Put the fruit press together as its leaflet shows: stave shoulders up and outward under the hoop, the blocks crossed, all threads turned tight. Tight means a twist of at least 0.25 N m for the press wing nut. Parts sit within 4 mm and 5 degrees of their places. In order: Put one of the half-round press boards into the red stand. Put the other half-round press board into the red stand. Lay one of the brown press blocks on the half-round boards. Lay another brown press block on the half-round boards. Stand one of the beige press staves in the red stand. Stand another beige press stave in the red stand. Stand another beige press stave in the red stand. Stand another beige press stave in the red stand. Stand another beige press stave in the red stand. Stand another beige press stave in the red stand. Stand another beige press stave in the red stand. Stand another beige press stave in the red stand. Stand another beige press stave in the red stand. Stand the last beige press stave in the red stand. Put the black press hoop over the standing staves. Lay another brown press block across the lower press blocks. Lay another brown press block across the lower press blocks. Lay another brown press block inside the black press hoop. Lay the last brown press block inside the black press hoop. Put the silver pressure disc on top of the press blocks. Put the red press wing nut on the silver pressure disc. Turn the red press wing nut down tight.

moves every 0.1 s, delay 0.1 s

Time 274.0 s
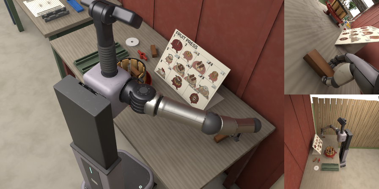C551 R611808440500600500449500586033t513516604i520562605m505562605r492534555e566727399

Rt500503500i500495500m500495500
Ri500495500m500495500
Rt500499500m500499500
Rt501508499i499496499m500497499
Rt501517496i499493498m500493497r500500497
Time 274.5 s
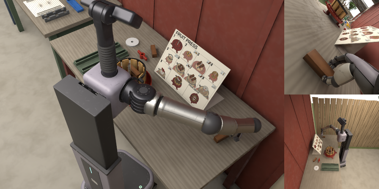C551 R611808440500600500449500586028t513517604i520557606m505558606r492534555e566727399

Rt502524493i498490497m500490496
Rt502522494
Rt502522494i498488497m499489496r500500498
Rr500500498
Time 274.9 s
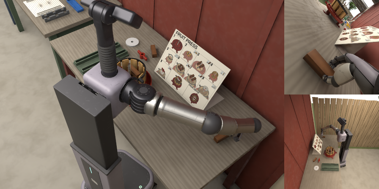C551 R611808440500600500449500586025t513520604i520557605m506557605r492534552e566727399

Rt502522493r500500498
hold
Rr500500498
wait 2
R496485504i499488496r500501498
R492470510
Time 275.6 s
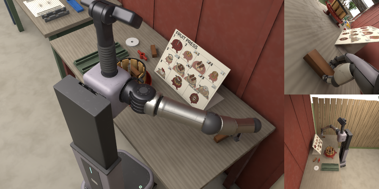C551 R611808440500600500449500586025t512520604i519557606m505557605r492534549e566727399

R483458521
R475455532500499500500
R469456540
R466458544
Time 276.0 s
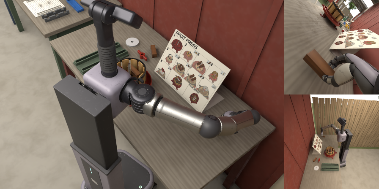C551 R606796446501600500448500586025t512520604i520557605m505557605r492535547e563724392

R464461545500499500500
R462463546500498500500
R461464546
R460465545
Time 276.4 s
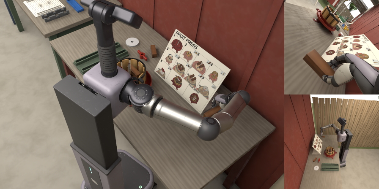C551 R594782461501600500447501585025t512520604i520557605m505557605r492535547e562722389

R459466544500499501500
R457467544e508494515
R456467543500498501500e509493517
R454468542e509491520
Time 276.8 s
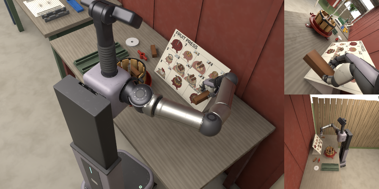C551 R581771477501600499446501584025t512520604i520557605m505557605r492535547e564719393

R453469541e509488523
R451470540501499500500e509488526
R450470539
R449471538501498500500
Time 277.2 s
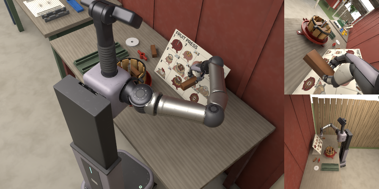C551 R562758493501600500445501583025t512520604i520557605m505557605r492535547e568715404

R448472537
R447473535
R445473533500499500500
R444474532e499479542
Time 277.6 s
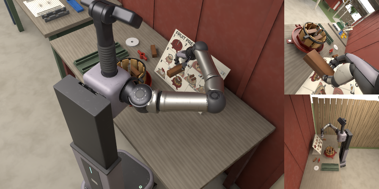C551 R547750504501600500443500582025t512520604i520557605m505557605r492535547e569709413

R442476531500498501500
R441477530
R440479528
R439480527500499500500
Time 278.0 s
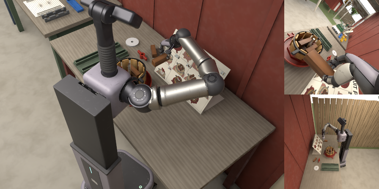C551 R527741516500600500442501581025t512520604i520557605m505557605r492535547e568701429

R438483526e480476546
R437486525501498500500e477478545
R436491523e473481545
R436497521e470482544
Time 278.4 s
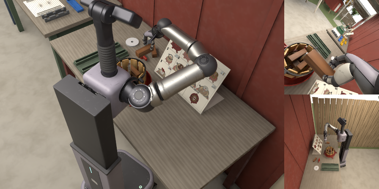C551 R506735525501600499441501581025t512520604i520557605m505557605r492535547e561692445

R444510518500499500500t501522493r500501500
R455523514
R472540509
R486553504
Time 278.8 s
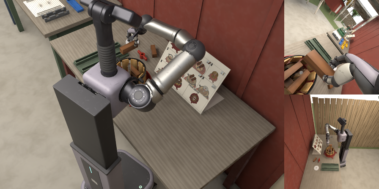C551 R485739532501600499440501580025t512520604i520556605m505557605r492536547e550687462

R495562501e498517516
R498562499
R499553499
R499539499
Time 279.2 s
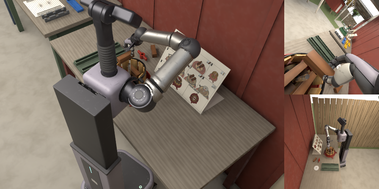C551 R483758533501600499440501580025t512520604i520556605m505557605r492536547e549691466

R499522499
hold
hold
R500500500500499500500
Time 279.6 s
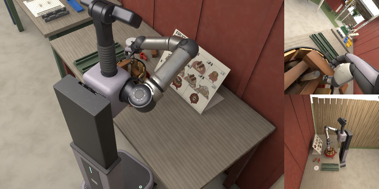C551 R483768533500600500440501580025t512520604i520556605m505557605r492536547e548694469

hold
hold
R499499500
hold
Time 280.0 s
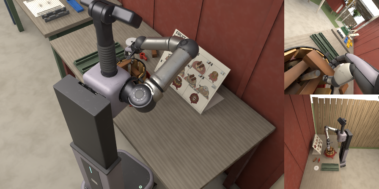C551 R483768533500600500439501579025t512520604i520556605m505557605r492536547e548694469

hold
hold
R499500499
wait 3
R500502500499502501500
R500506500497503503500
R500509500
R500510499
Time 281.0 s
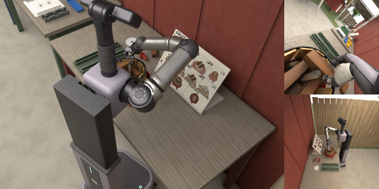C551 R483769533499600498440501580025t512520604i520556605m505557605r492536547e548695469

R500509499e501507503
R499508499
R499506500t503522493i499489497
R499504500
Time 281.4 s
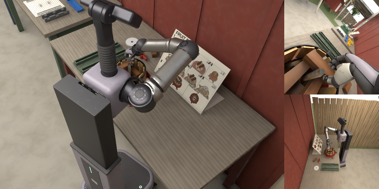C551 R483773532498600497441501581025t512520604i520556605m505557605r492536547e549698470

R499502500
hold
hold
hold
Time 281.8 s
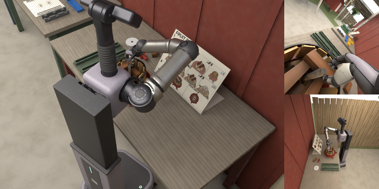C551 R483774532498600497441501581025t512520604i520557605m505557605r492536547e549698470

hold
Rt501512498i499494499m500495499
Rt501500500i500499500m500499500
Rt500499500i500501500m500501500
Rt500498500i500503500m500503500
Rt500497500i500504500m500504500
Rt500497500i500505500m500505500r500499502
R499500500t500498500m500503500r500499504
